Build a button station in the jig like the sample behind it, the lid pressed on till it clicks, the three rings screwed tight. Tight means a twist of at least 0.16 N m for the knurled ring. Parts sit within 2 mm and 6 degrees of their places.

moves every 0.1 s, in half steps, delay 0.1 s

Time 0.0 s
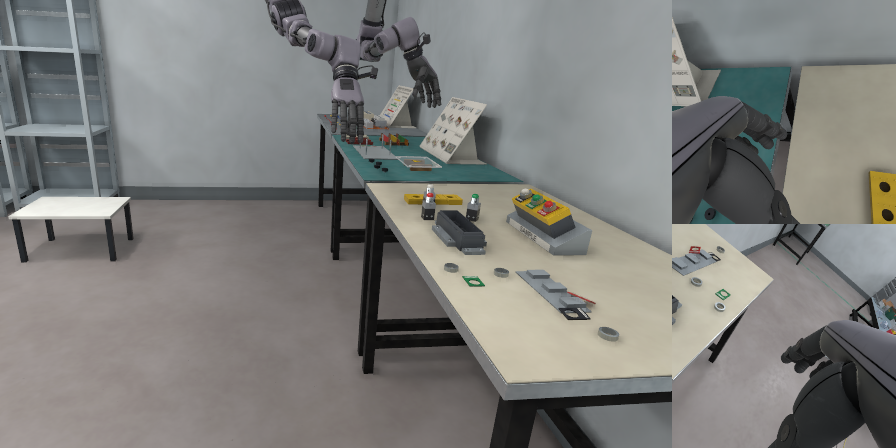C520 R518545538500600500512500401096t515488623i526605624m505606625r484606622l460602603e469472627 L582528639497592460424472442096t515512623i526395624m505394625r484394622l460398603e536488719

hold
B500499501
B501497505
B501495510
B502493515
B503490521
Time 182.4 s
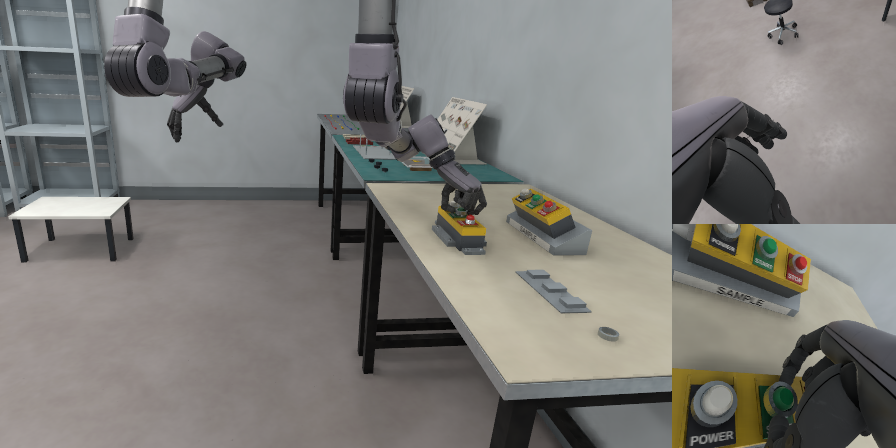C520 R588590517499600499593501464016t516524609i523566610m505545563r488543556l472540551e523517464 L412550567523592533595472513096t515512623i526395624m505394625r484394622l460398603e413510474

R506500501503380501500
R504498502503382501500t500499500
R504496502504390500500t500501500i500501500m500499502r500499502l500499502
R505498504504398500500t500502500m500499506r500499505l500499504
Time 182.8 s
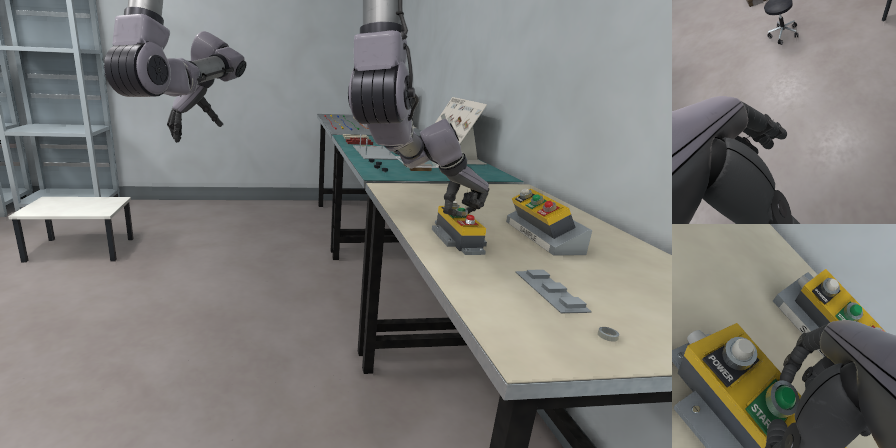C520 R589590518499600499583501556020t516521609i523569610m505544563r488542556l472540552e527514440 L412550567523592533595472513096t515512623i526395624m505394625r484394622l460398603e413510474

R505498504503404501500r500499505l500499504
R503496505503418501500m500500506r500499506l500499504
R502496503503452501500m500500505r500499505l500499504
Rm500500505r500499504
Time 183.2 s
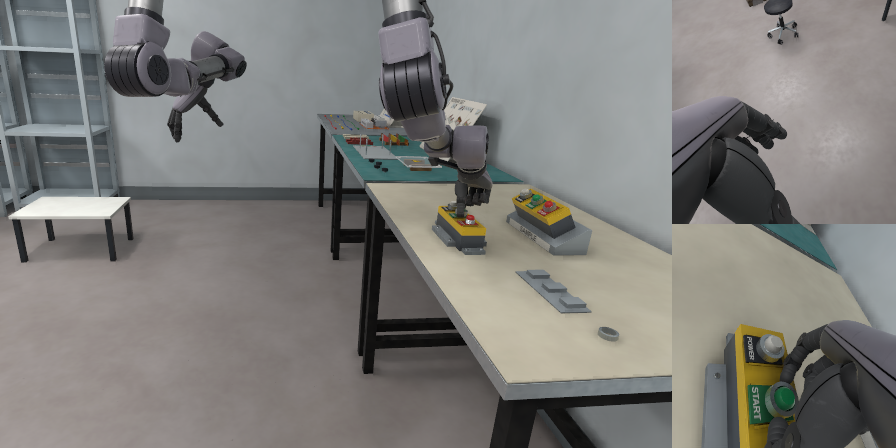C520 R590590519500600500541500591019t516523609i523570610m505544571r489541563l473538557e538510435 L413550567523592533595472513096t515512623i526395624m505394625r484394622l460398603e413510474

hold
Rr500500501l500500501
Rt500502500i500497500m500500501r500500501
R500500500500502500500t500506500i500495500
R500500500500508500500t500509500i500495500
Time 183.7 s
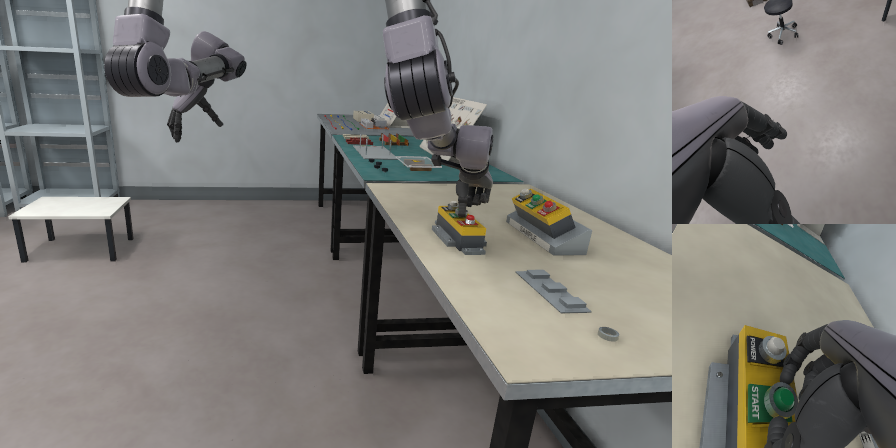C520 R589590519500600500540500592017t516524609i523568610m505544574r489540566l473538559e539510434 L412550567523592533595472513096t515512623i526395624m505394625r484394622l460398603e413510474

R500500500500516500500t500507500i500495500
R500500500500528500500t500499499i500497498
R499500498500544500500t501502497i499494496m500500497r500500497l500500498
R499502498500560500500t502506496i500491495
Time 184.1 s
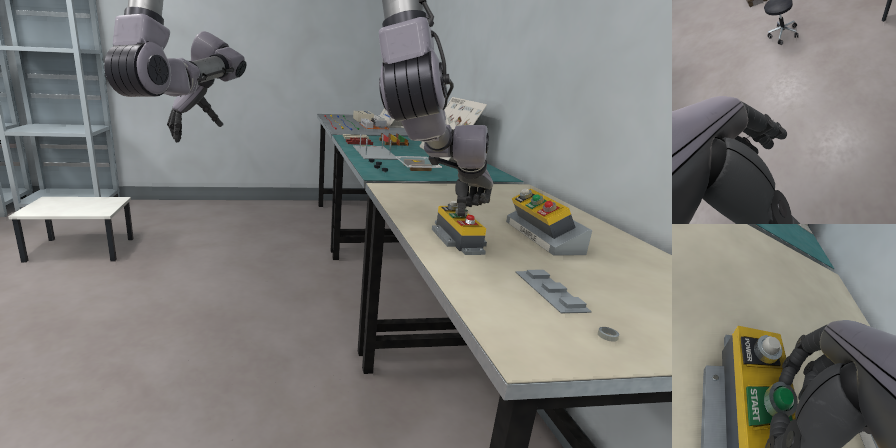C520 R590590518499600500554500584014t515526609i523566610m505543574r489540566l473538559e534511436 L412550567523592533595472513096t515512623i526395624m505394625r484394622l460398603e413510474

R497500499499574498500i500493497m500500497r500500497l500500497
R497500499499584498500t502508498i500492498m500500497r500500497
R497500499499586498500m500500497l500500498
R497500499499586498500i499492497m500500497r500500497l500500498
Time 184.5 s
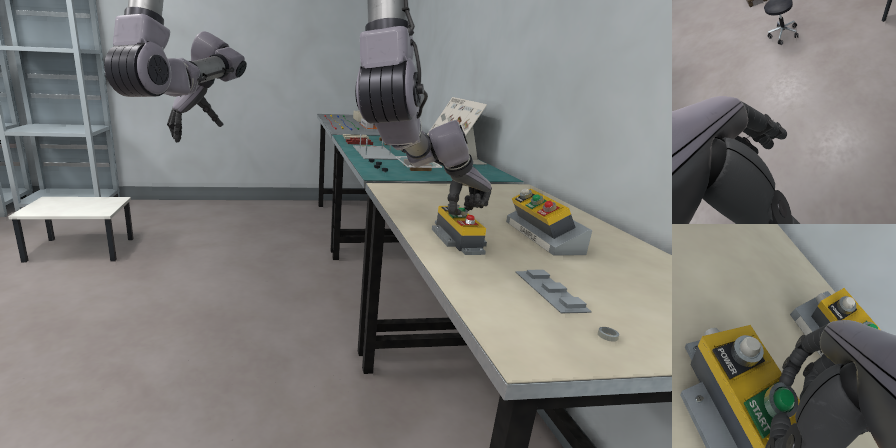C520 R589590518499600500587501550013t515526608i523565609m505544571r489540562l473538556e527514441 L412550567523592533595472513096t515512623i526395624m505394625r484394622l460398603e413510474

R496500498499586498500m500500497r500500497l500500498
R496500500499588498500
R496500500498588501500m500500497r500501497l500501498
R496500500498586501500
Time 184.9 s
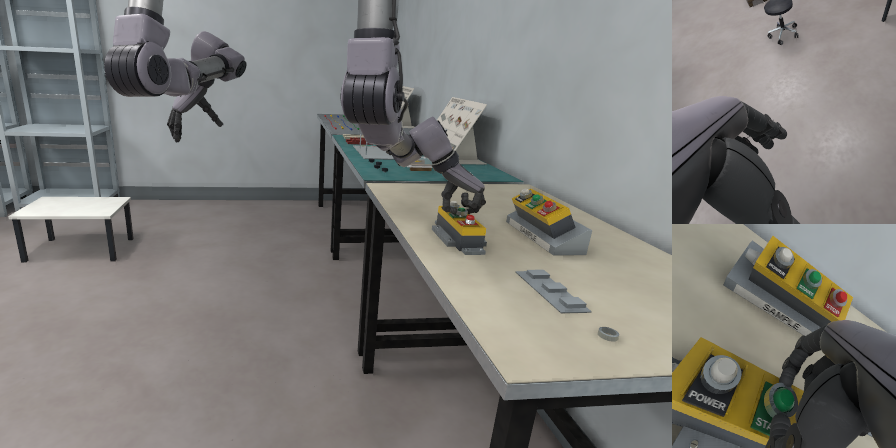C520 R589590518500600501599500488013t515526608i522565609m505544567r489540559l473538554e522516454 L412550567523592533595472513096t515512623i526395624m505394625r484394622l460398603e413510474

R496500500498586501500t502508497m500500497l500501498
R497500502498586501500m500501498r500501499l500501498
R497500502498588501500
R497498502498576501500
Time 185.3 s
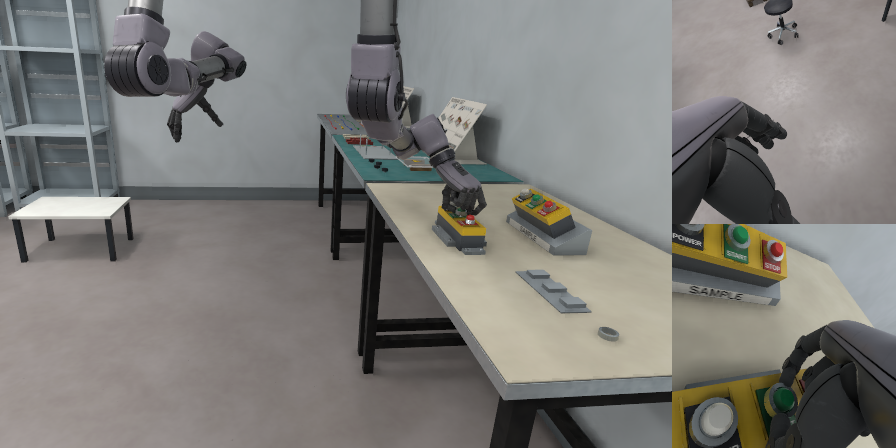C520 R588590518500600501573501431013t515526608i523565609m505544564r488541557l472539552e526516470 L412550567523592533595472513096t515512623i526395624m505394625r484394622l460398603e413510474

R497498502497544502500
hold
R500500500498502501500
hold
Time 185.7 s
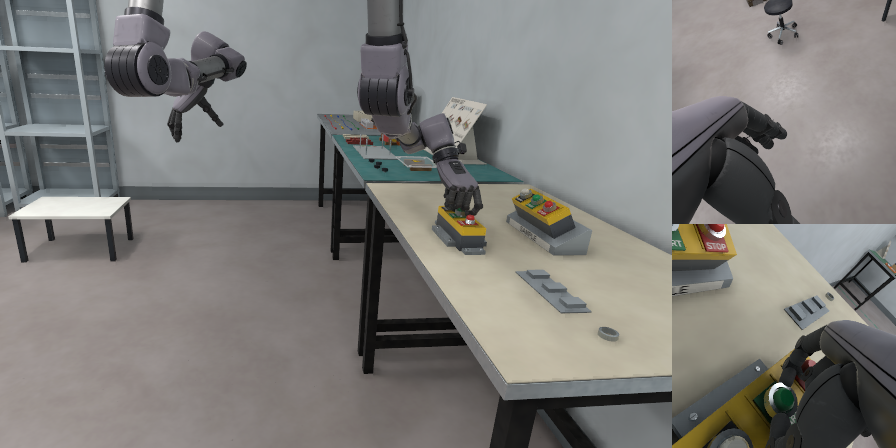C520 R587590518500600500545500411013t515526608i523565610m505545563r488542556l472540551e531515479 L412550567523592533595472513096t515512623i526395624m505394625r484394622l460398603e413510474

hold
hold
R500500500501492502500r500501500l500501500
R500500500501478502500t501503499i500497499
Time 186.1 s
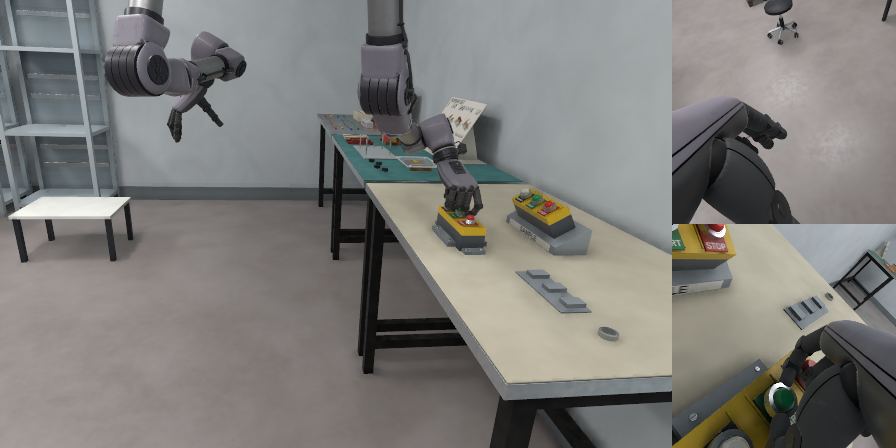C520 R587590518500600500544499410013t515526608i523565610m505545563r488542556l472540551e531515479 L412550567523592533595472513096t515512623i526395624m505394625r484394622l460398603e413510474

R502500499500442500500t499500500i500500501r500499500l500499500
R503500498502404499500t500499500i500501500r500499500l500499500
R502500496502384499500
R503500498500380500500t500498500i500501499
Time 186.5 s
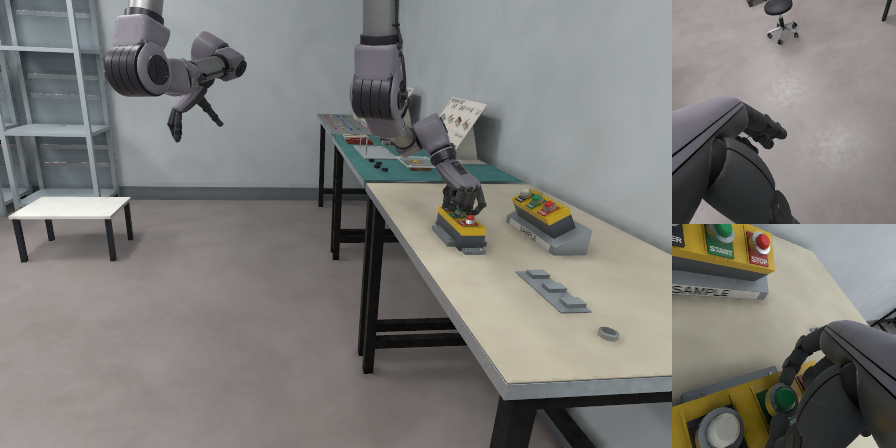C520 R588590518500600500577500436015t515525608i523566611m505545563r488542556l472539551e525516469 L412550567523592533595472513096t515512623i526395624m505394625r484394622l460398603e413510474

R504500500502380499500t499498500i500502500
R506500501502380499500t499497500i500503500
R504500500502386499500t500498500m500500501
R504498502503388501500t501500500m500499504r500499504l500499503
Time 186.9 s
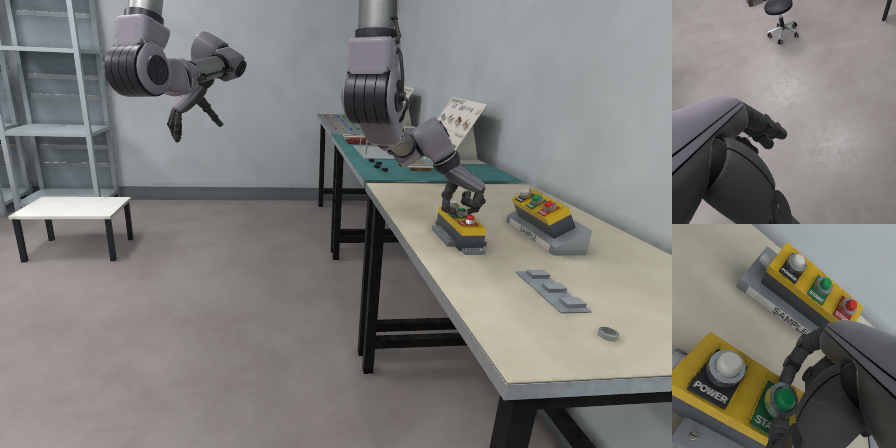C520 R589590518500600499596501528019t515522608i523569610m505545563r488542556l472539551e525515444 L412550567523592533595472513096t515512623i526395624m505394625r484394622l460398603e413510474

R504498502503396501500m500499507r500499505l500499504
R504498502503402501500m500499507r500498506l500500506
R502498503503418501500m500500506r500499506l500499505
R502498503503452501500m500500504l500499504
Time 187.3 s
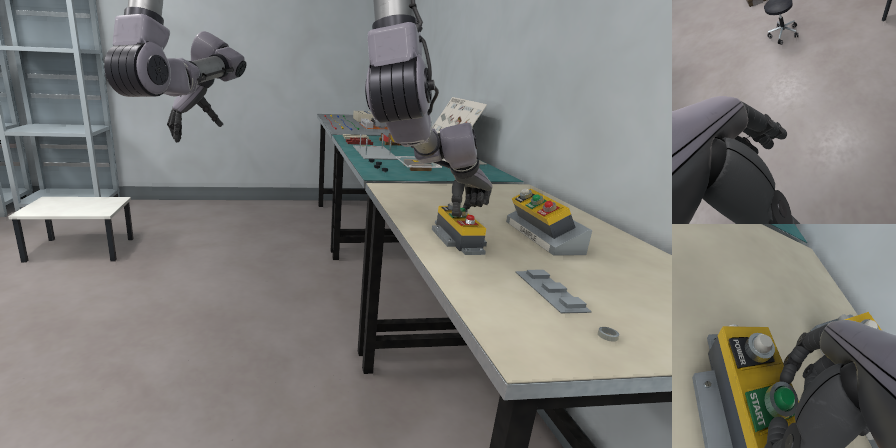C520 R589590518500600499559501581019t516523608i523570610m505543570r489540561l473538555e533512436 L412550567523592533595472513096t515512623i526395624m505394625r484394622l460398603e413510474

R499498503m500500503r500500503
hold
Rl500500501
Rt500502500i500497500
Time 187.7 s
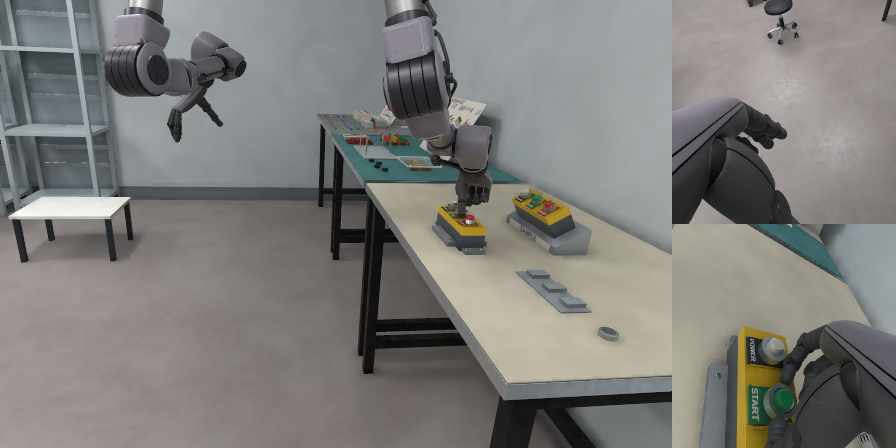C520 R590590519500600500540500591019t516523608i523570610m505543574r489540566l473538559e538510435 L412550567523592533595472513096t515512623i526395624m505394625r484394622l460398603e413510474

R499502498501502502500t500506500i500495500
R499502498501506502500t500509500i500495500
R501500497500516500500t500505500
R499500498498528501500t500500499i500497498
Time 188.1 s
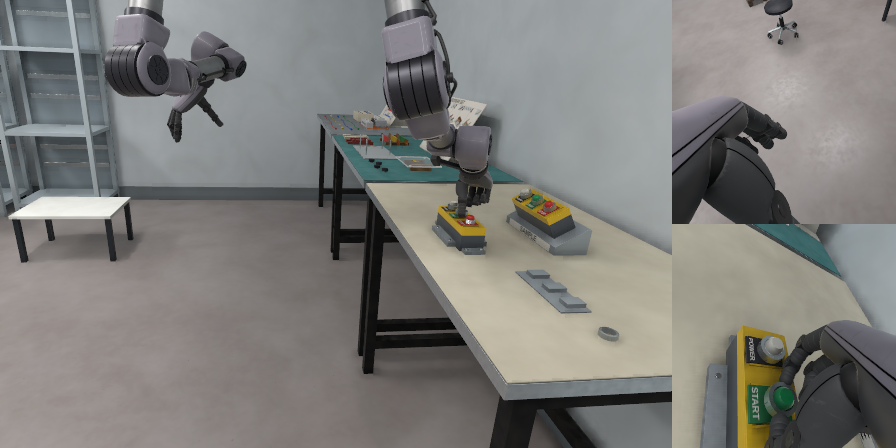C520 R590590518500600500544500590013t515527609i523567611m505543574r489540566l473538560e538510434 L412550567523592533595472513096t515512623i526395624m505394625r484394622l460398603e413510474

R499502498498544501500t501502498i500493496m500500497r500501498l500500498
R499502498500560500500t501506497i499491495r500500497
R496500498500574500500i499493497m500500497l500500497
R496500498499580498500t502508498i500492498m500500497r500500497
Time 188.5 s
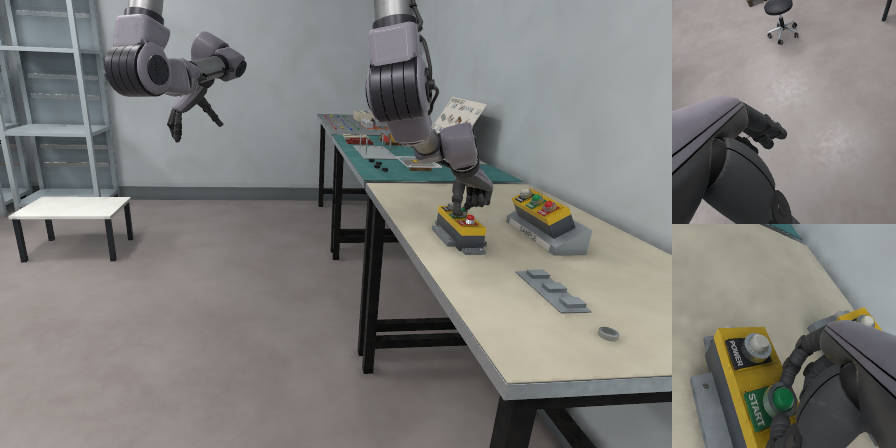C520 R589590518499600500578501563013t515526608i523565609m505543571r489540563l473538557e529513438 L412550567523592533595472513096t515512623i526395624m505394625r484394622l460398603e413510474

R496500498499586498500m500500497r500500497l500500498
R496500498499586498500t502508497m500500497l500500498
R497502499499586498500m500500497r500500497l500500498
R496502500499586498500
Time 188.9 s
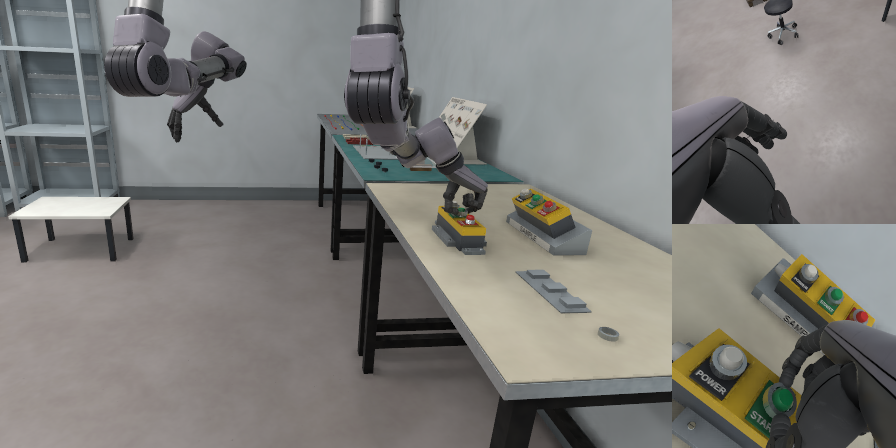C520 R589590517499600501599501512013t515526608i522565610m505543568r489540560l473538555e523515447 L412550567523592533595472513096t515512623i526395624m505394625r484394622l460398603e413510474

R496502500500586500500m500500497r500501497l500501498
R496502500498586501500
R496500500498586501500
R497500502498586501500m500501498r500501499l500501498
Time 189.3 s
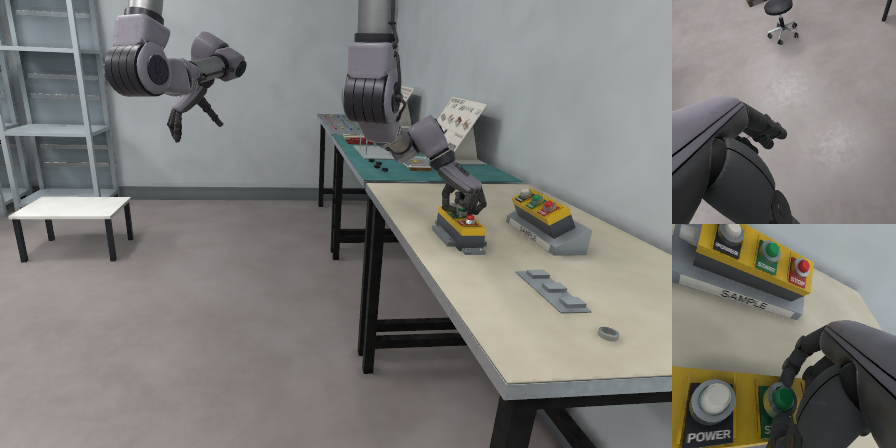C520 R588590517501600502583501444012t515526608i522565610m505543565r488541557l473538553e524517466 L412550567523592533595472513096t515512623i526395624m505394625r484394622l460398603e413510474

R497502502498586501500
R497502502497576502500
R497500502497546502500t503508498m500501499r500501499l500501499
hold
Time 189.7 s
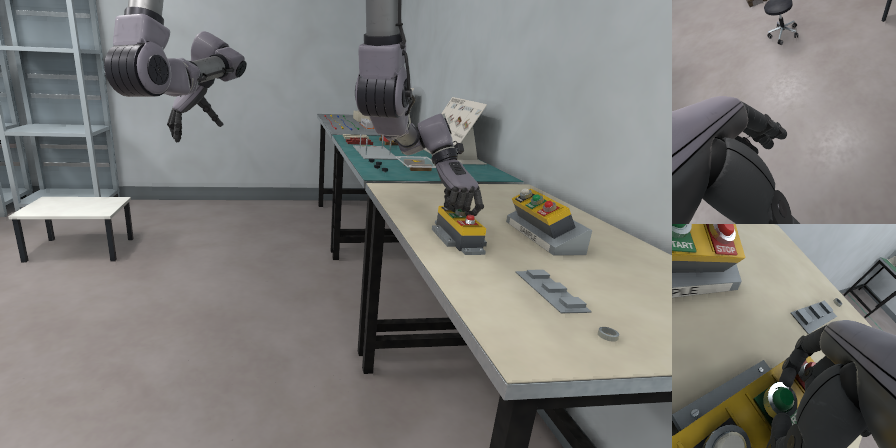C520 R588590518501600501547500412013t514526608i522565610m505544563r488542556l472539551e529515476 L412550567523592533595472513096t515512623i526395624m505394625r484394622l460398603e413510474

hold
hold
R500500500500494500500t501505499i499495498
R502502499500478500500t500501500i500499500
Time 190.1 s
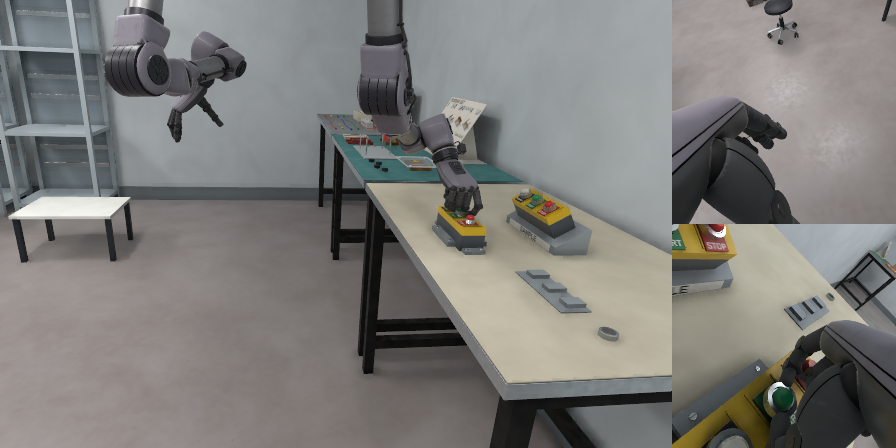C520 R587590518501600500545500411013t515526608i522565610m505545563r488543556l472540551e530515478 L412550567523592533595472513096t515512623i526395624m505394625r484394622l460398603e413510474

R502502499501440502500t500499500i500501500
R502502496501402502500
R504502495500386500500t500499500
R503502498502382499500t500499500i500501500
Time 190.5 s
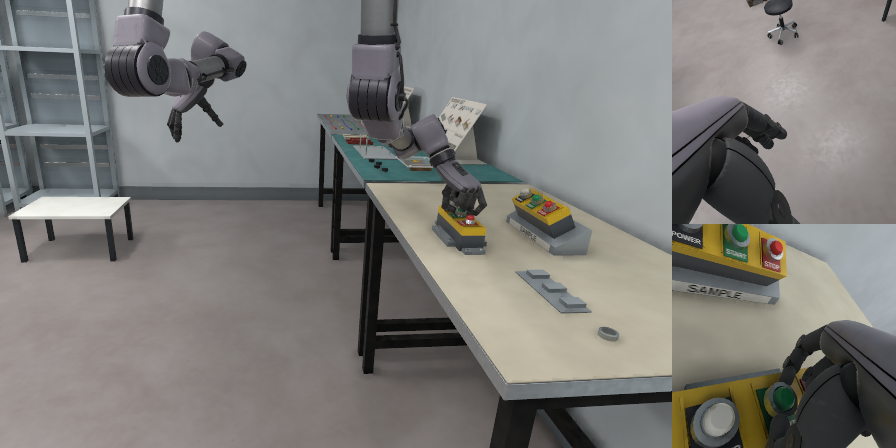C520 R588590517499600500589501455016t515525608i523566610m505545563r488543556l472540551e523517463 L412550567523592533595472513096t515512623i526395624m505394625r484394622l460398603e413510474

R506500501502382499500t500496500i500503500
R504498500502382499500
R504498502503386501500t500498500
R504498502503390501500t500501500i500501500m500499505r500498505l500498504
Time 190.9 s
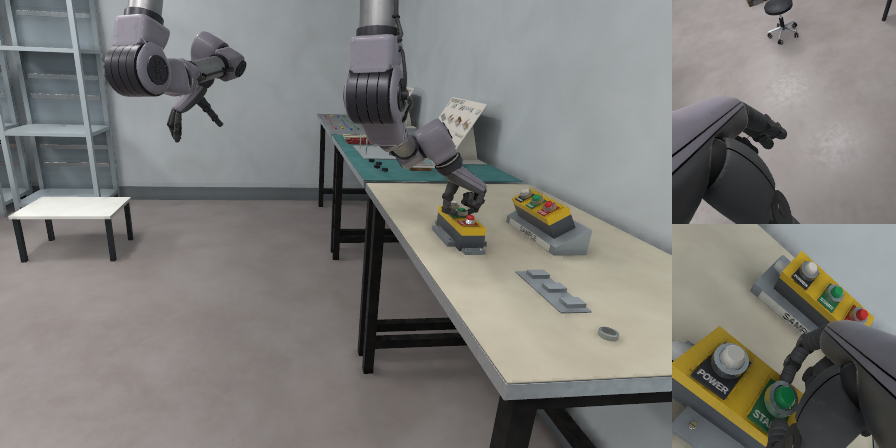C520 R589591518499600499593501538021t515521608i523569610m505545563r488543556l472540551e525515444 L412550567523592533595472513096t515512623i526395624m505394625r484394622l460398603e413510474

R505498504503396501500m500498507r500497506l500499504
R504498502503404501500m500499508r500498508l500499504
R502496503503418501500m500500506r500500506l500499505
R500496504503454501500m500500505
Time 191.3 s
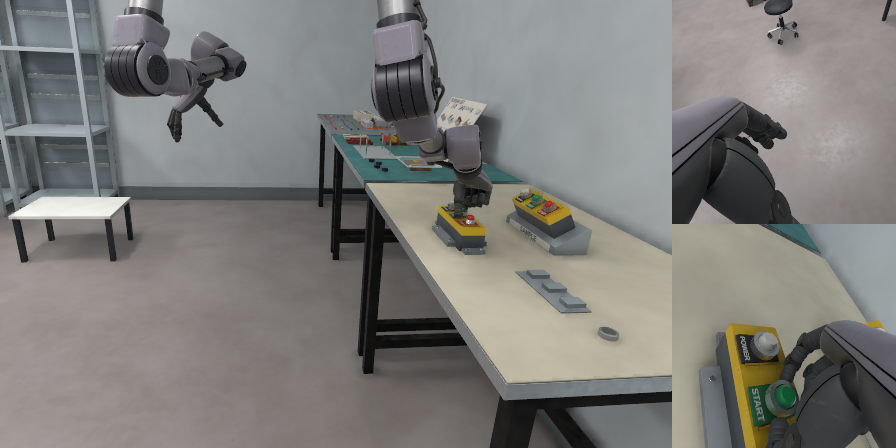C520 R589590518500600499551501586019t515523608i523570610m505543570r489540563l473539555e534512436 L412550567523592533595472513096t515512623i526395624m505394625r484394622l460398603e413510474

R499498503r500500502l500499503
R498500501501498502500l500500502
Rl500500501
hold
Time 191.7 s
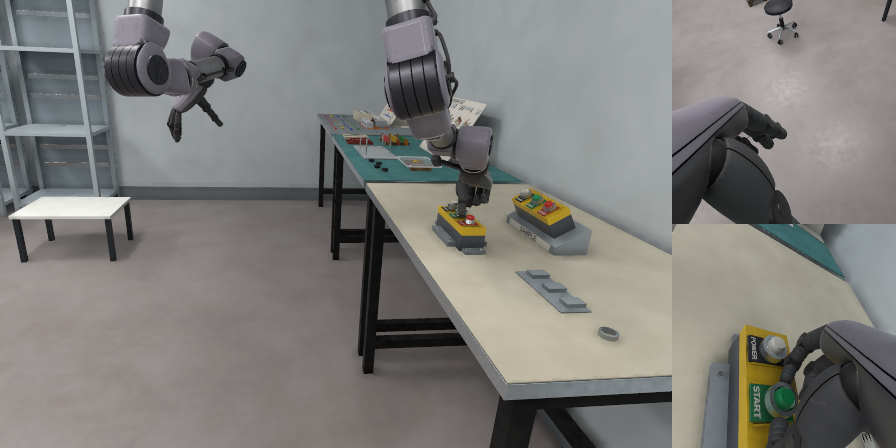C520 R589590518500600500540500592019t515523608i523570610m505543574r489540566l473538559e539510434 L412550567523592533595472513096t515512623i526395624m505394625r484394622l460398603e413510474

Rt501502500i500497499
R500500500500502500500t500506500i499494499
R500500500500506500500t500509500
R500502500500516500500t500509500i500498500
R500502500500528500500t501499499i500498499
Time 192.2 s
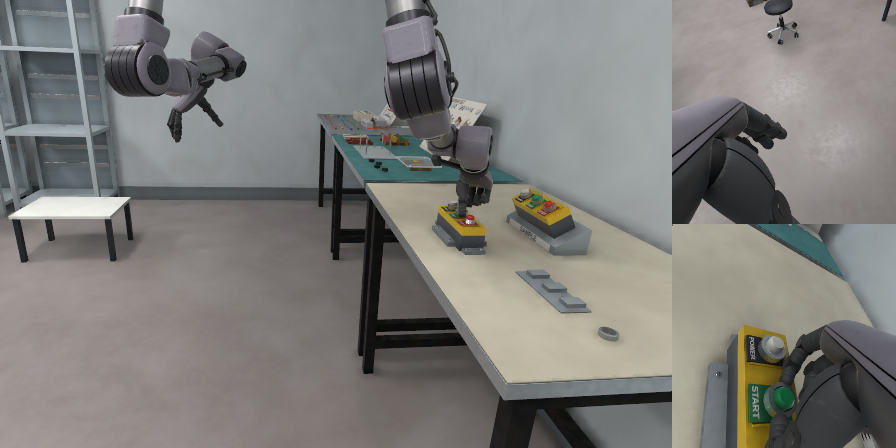C520 R590590518499600500543500590013t515527609i523566610m505543574r489540566l473538559e537511435 L412550567523592533595472513096t515512623i526395624m505394625r484394622l460398603e413510474

R499502498500544500500t502502498i500494497m500500497r500500497l500500498
R499502498499560498500t502504497i499491496
R497500499499574498500i499493497m500500497r500500497l500500497
R497500499499582498500t501508497i499492497m500500497r500500497
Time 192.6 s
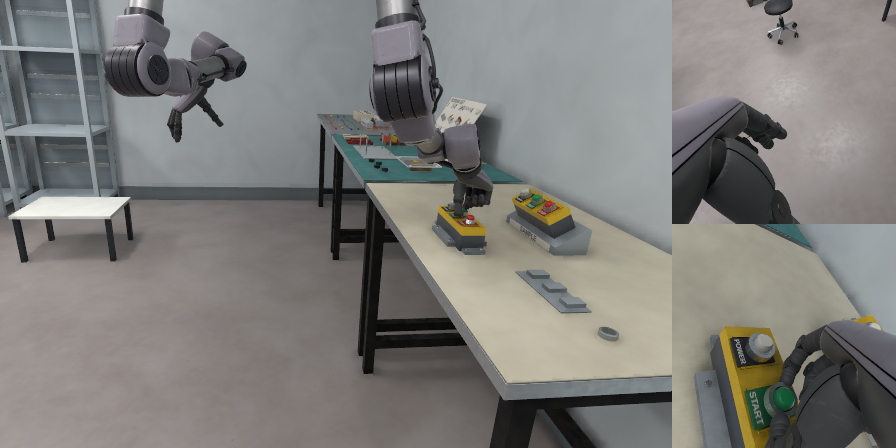C520 R589590518499600500572501569013t515526608i523565609m505543571r489540563l473538558e529513439 L412550567523592533595472513096t515512623i526395624m505394625r484394622l460398603e413510474

R497500499501586497500m500500497l500500498
R496500498501588497500m500500497r500500497l500500498
R494500499500588500500t502508498m500500497r500501497l500500498
R497500499498588501500
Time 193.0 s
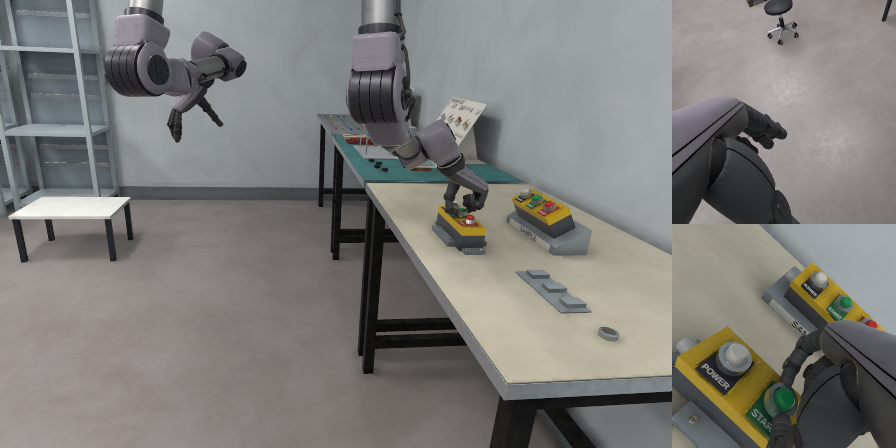C520 R589590518500600501598500521013t515526608i523565609m505543568r489540560l473538555e523515447 L412550567523592533595472513096t515512623i526395624m505394625r484394622l460398603e413510474

R496500500497588499500m500500497r500501497l500501498
R496500500497588499500
R497500502498586501500
R497500502498586501500m500501498r500501499l500501498
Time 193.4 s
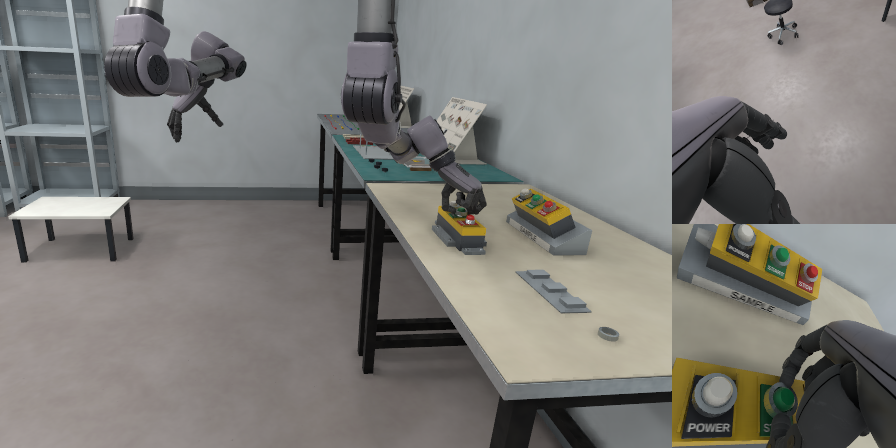C520 R588590518500600501591500458013t515526608i523565609m505544565r488541557l473538553e523517462 L412550567523592533595472513096t515512623i526395624m505394625r484394622l460398603e413510474

R497500502498588501500
R497500502498576501500
R498500501498544501500
hold
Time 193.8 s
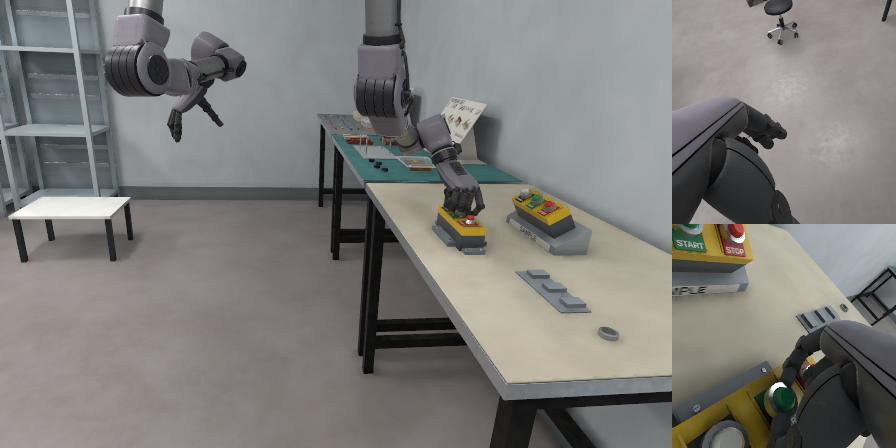C520 R588590518501600501547500412013t515526608i523565609m505545563r488542556l472539551e530515478 L412550567523592533595472513096t515512623i526395624m505394625r484394622l460398603e413510474

R500500500498504501500
hold
hold
hold
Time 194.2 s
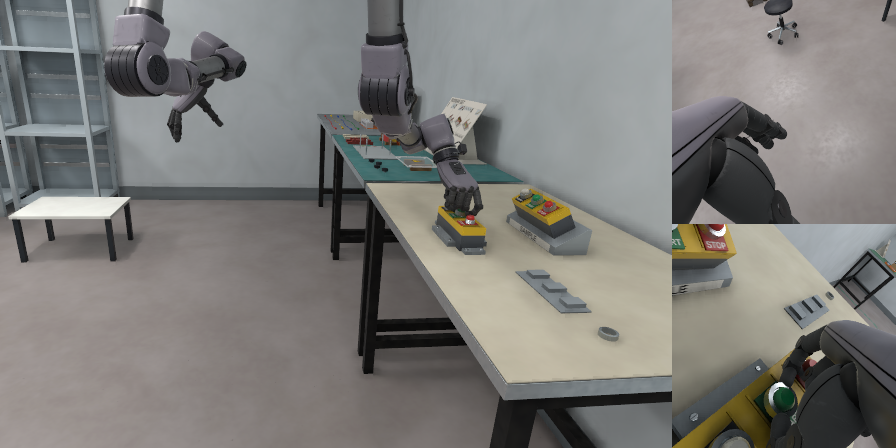C520 R587590518500600500544500410013t515526608i523565609m505545563r488542556l472539551e531515479 L412550567523592533595472513096t515512623i526395624m505394625r484394622l460398603e413510474

R500500500500492500500t501504499i499496499
R500500500500478500500t499500500i500499500
R502500499500440500500t500499500i500501500
R503502498500404500500t500499500
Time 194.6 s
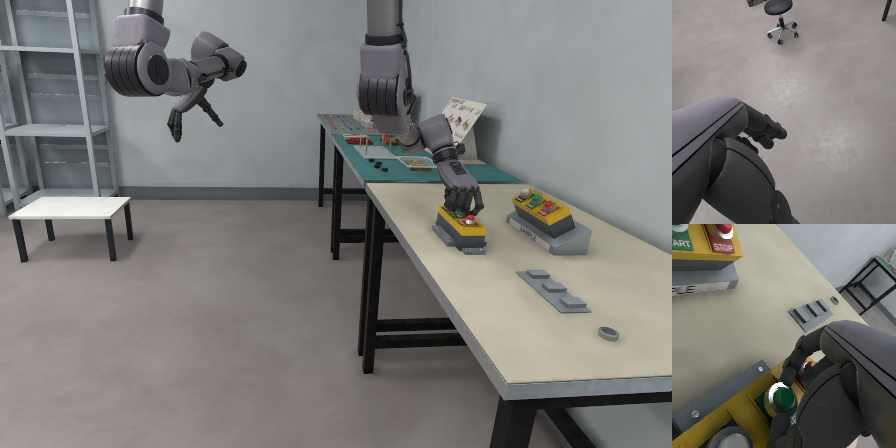C520 R588590518500600500556500417014t514526608i523565610m505545563r488542556l472539551e528516474 L412550567523592533595472513096t515512623i526395624m505394625r484394622l460398603e413510474

R502502496500386500500t500499500i500501500
R502500496500380500500t500498500i500501500
R505500497502378499500t500497500i500502500
R504500500503382501500i500502499
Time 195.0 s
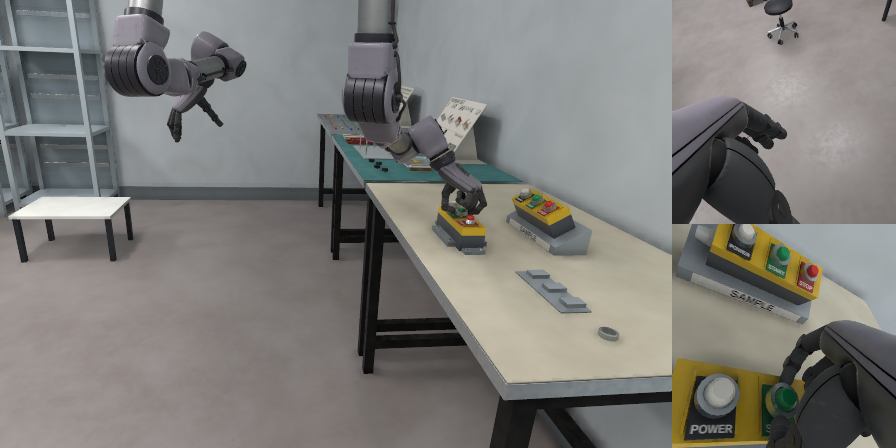C520 R588590518499600499597500475016t515524608i523567610m505545563r488542556l472539551e522517459 L412550567523592533595472513096t515512623i526395624m505394625r484394622l460398603e413510474

R504498502503386501500t500499500i500502500m500500502r500499502l500500501
R505498504503388501500m500499506r500499505l500499504
R504498502503398501500t501501500m500498507r500499505
R504498502503406501500m500499507r500499506l500499505
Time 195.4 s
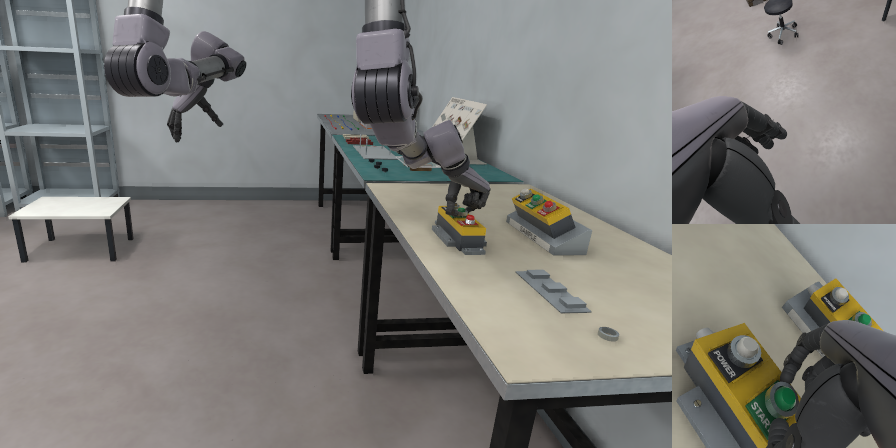C520 R589590518500600499577501564019t515522608i523569609m505544567r488541559l473539554e530513438 L412550567523592533595472513096t515512623i526395624m505394625r484394622l460398603e413510474

R502498503503420501500m500500505r500499505l500499505
R502498503503452501500m500501504r500499504
R499498503
Rr500500501
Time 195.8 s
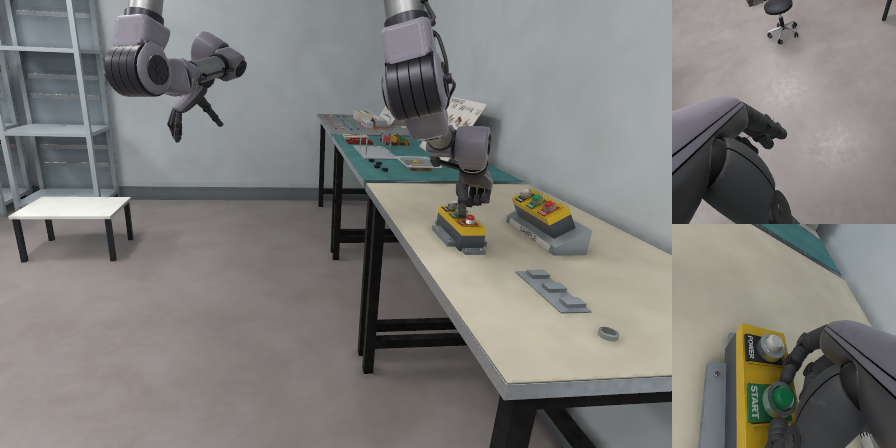C520 R590590518501600500541500591018t515523608i523569610m505543573r489540565l473538559e538510435 L413550567523592533595472513096t515512623i526395624m505394625r484394622l460398603e413510474

R500500500501500502500
hold
hold
R497500499500502500500t500502500i500498500
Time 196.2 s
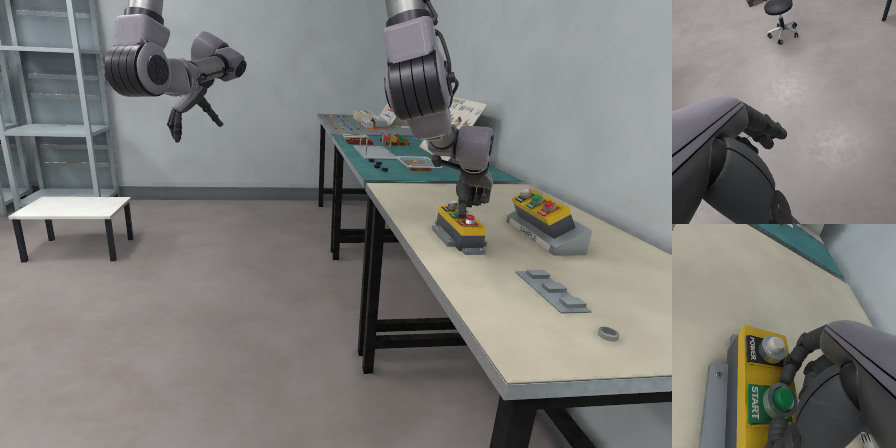C520 R590590519500600500540500592018t516523608i523569610m505544574r489540566l473538559e539510435 L412550567523592533595472513096t515512623i526395624m505394625r484394622l460398603e413510474

R499500498500506500500t500506500i500494500
R499500498500514500500t500509500i500495500
R499500498500526500500t500509500i500495500
R499502498500542500500t501500499i500498498
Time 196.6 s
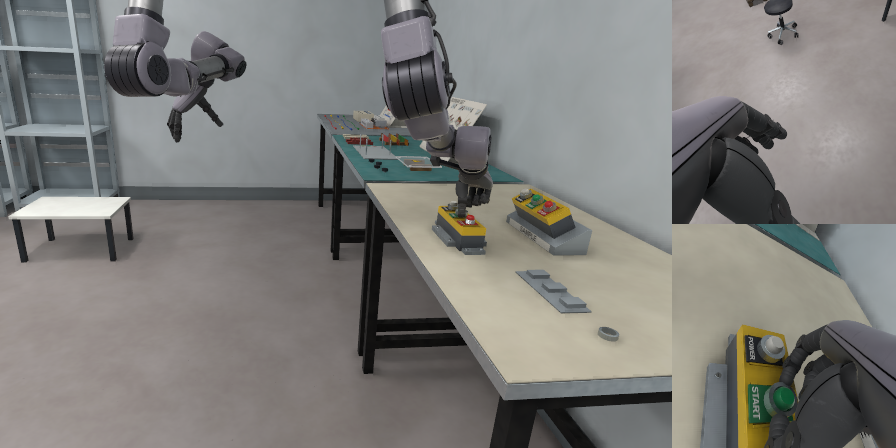C520 R590590518500600500547500588013t515527609i523567610m505544574r489540566l473538559e536511435 L412550567523592533595472513096t515512623i526395624m505394625r484394622l460398603e413510474

R499502498500556500500t501502498i499494497m500500497r500500498l500500498
R497502499500570500500t502505496i499491495r500500497
R496502498499580498500i499492497m500500497l500500497
R496500498499586498500t501508497i499491497m500500497r500500497
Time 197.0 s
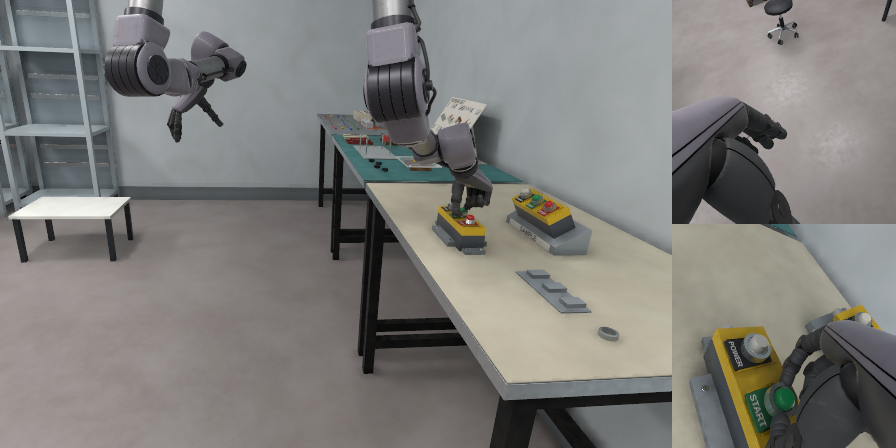C520 R589590518499600501580500560013t515526608i523565609m505544571r489540563l473538557e527514440 L412550567523592533595472513096t515512623i526395624m505394625r484394622l460398603e413510474

R497500499500586500500m500500497r500500497l500500498
R497500499500586500500t502508498m500500497l500500498
R494502499497588499500m500500497r500500497l500500498
R494502499497588499500
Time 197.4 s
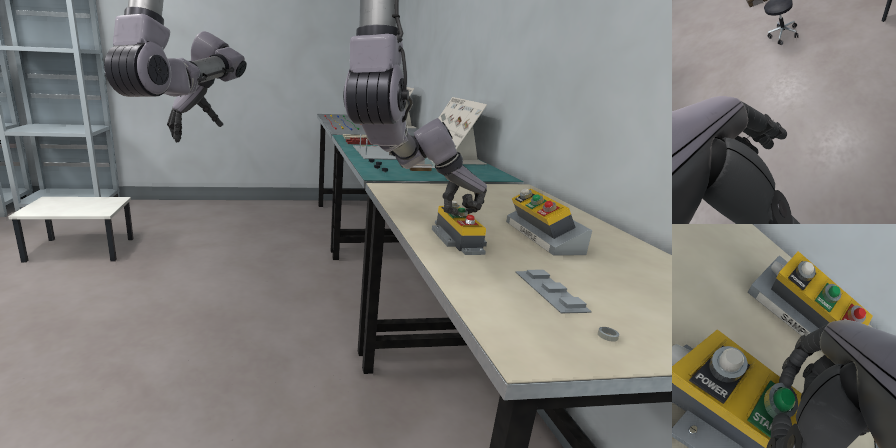C520 R589590518500600501600500508013t514526608i523565610m505544568r489540560l473538555e523516449 L412550567523592533595472513096t515512623i526395624m505394625r484394622l460398603e413510474

R496502500498588501500m500500497r500501497l500501498
R496500500498586501500
R496500500498588501500m500500497l500501498
R495502503498586501500m500501498r500501499
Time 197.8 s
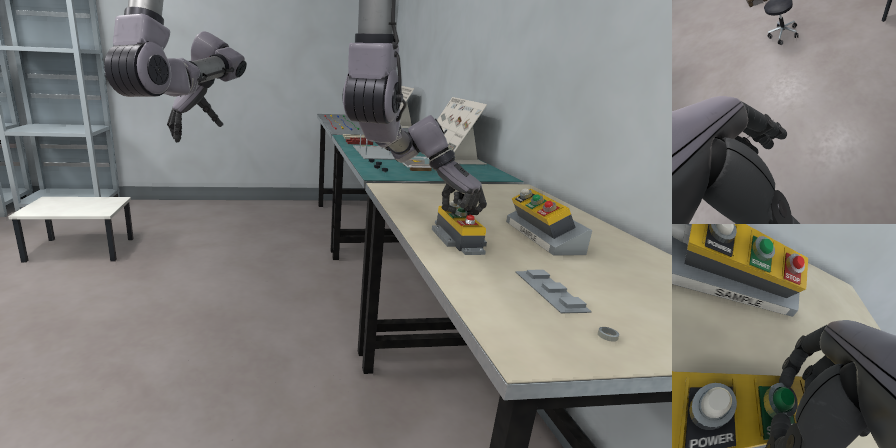C520 R588590518501600501580500441013t515526608i523565610m505544565r488541557l473538553e525516469 L412550567523592533595472513096t515512623i526395624m505394625r484394622l460398603e413510474

R497500502497582502500
R497500502497552502500m500501499r500501499l500501499
hold
hold
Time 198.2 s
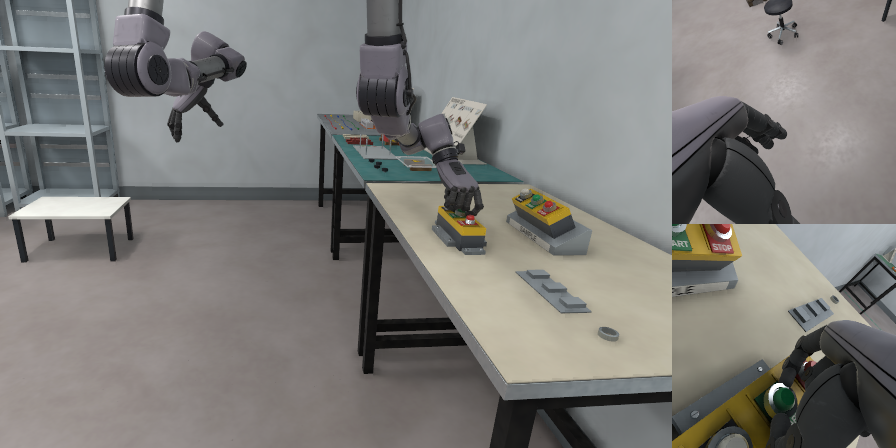C520 R588590518501600501546500411013t515526608i523565610m505545563r488542556l473539552e530515478 L412550567523592533595472513096t515512623i526395624m505394625r484394622l460398603e413510474

hold
R500500500500494500500t501506498i499494497r500501500
R500500500500478500500t501502499i500498499r500501500
R501502497501440502500t500499500i500501500r500499500
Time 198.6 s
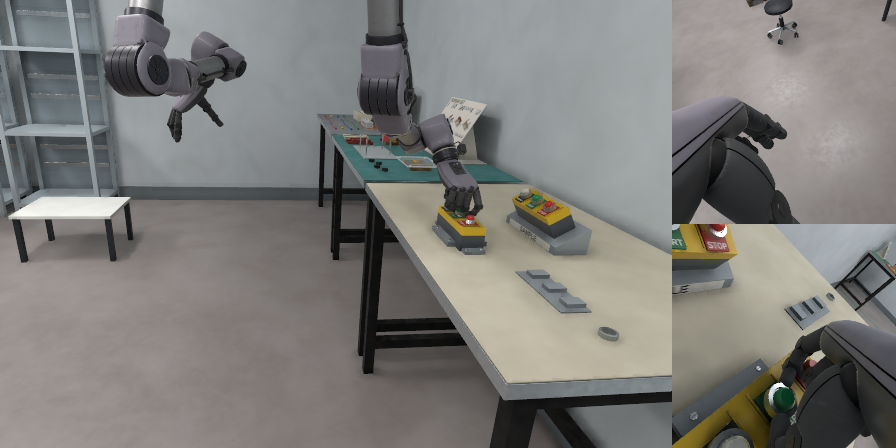C520 R587590518501600500546500411014t515526608i522565610m505545563r488542556l472540551e530515478 L412550567523592533595472513096t515512623i526395624m505394625r484394622l460398603e413510474

R502502496501404502500r500499500
R502502496500386500500t500499500i500501500
R503500498502382499500t500499500
R506500501502382499500t499496500i500503500
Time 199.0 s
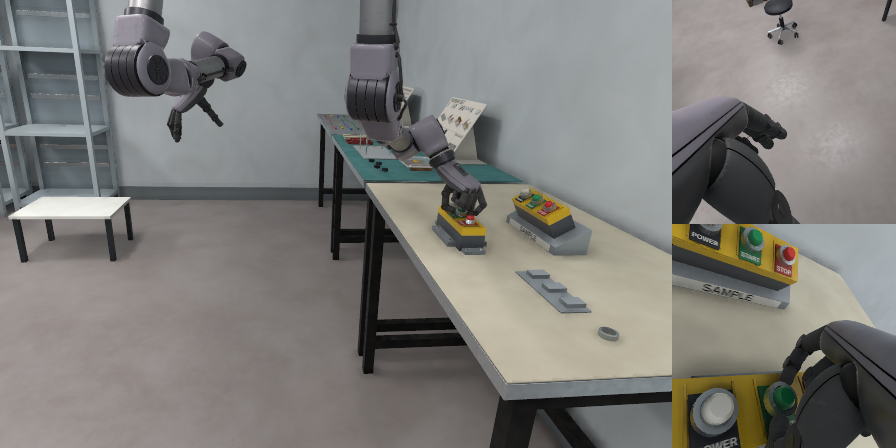C520 R588591517499600500589501454016t515525608i523567610m505545563r488542556l472540551e523517464 L412550567523592533595472513096t515512623i526395624m505394625r484394622l460398603e413510474

R506500501502380499500
R506498501503384501500t500498500
R504498502503390501500t500501500m500499503r500499503l500499502
R504498502504396500500m500498507r500499505l500499504
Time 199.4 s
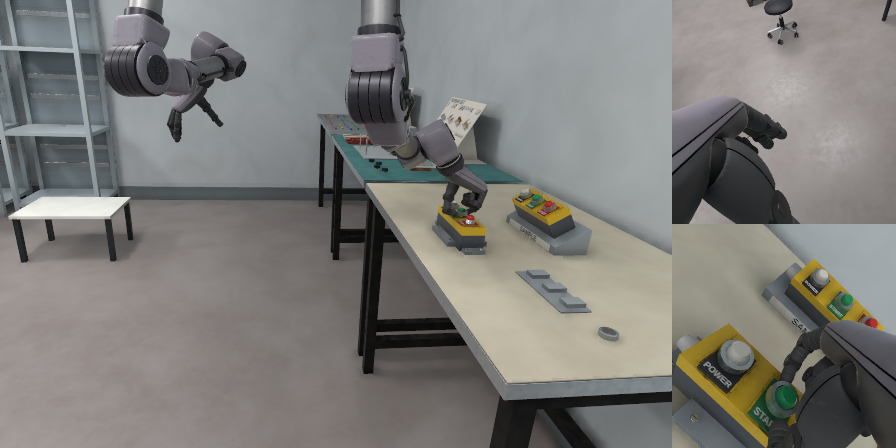C520 R589591518499600499588501547021t515521608i523570610m505545563r488542556l472540551e527514441 L412550567523592533595472513096t515512623i526395624m505394625r484394622l460398603e413510474

R504498502503404501500t501501500m500498507r500498506l501498505
R502498503503418501500m500500506r500499506l500499505
R500496504503452501500m500500505l500499504
Rr500500503l500500503
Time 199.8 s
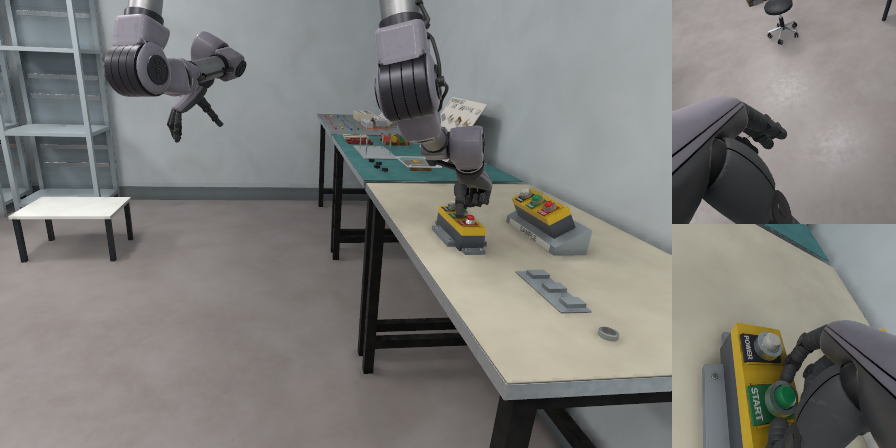C520 R590590518501600500543500590019t516523608i523570610m505543571r489540563l473538557e538511435 L413550567523592533595472513096t515512623i526395624m505394625r484394622l460398603e413510474

Rr500500502
Rm500500501
R503500501t500502500i500497500
R503500501500502500500t500506500i500495500
